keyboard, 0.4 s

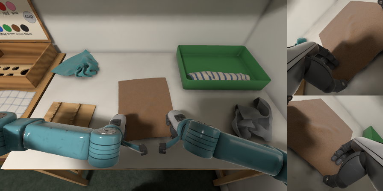R 107 503 229, 0 100 3, -9 -3 100, 39, tips 15 20 124, 21 74 126, 4 74 125. L -80 503 213, 0 100 3, 9 3 -100, 39, tips 15 -20 124, 21 -74 126, 4 -74 125. Base. Head 0 52. Camera 519, 0 78 62, 100 0 0

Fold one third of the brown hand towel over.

R> x12 thumb 0 9 -2 index 0 -7 -1 middle 0 -4 -1 L> f1 x13 thumb 0 -11 -2 index 0 8 -2 middle 0 3 -1
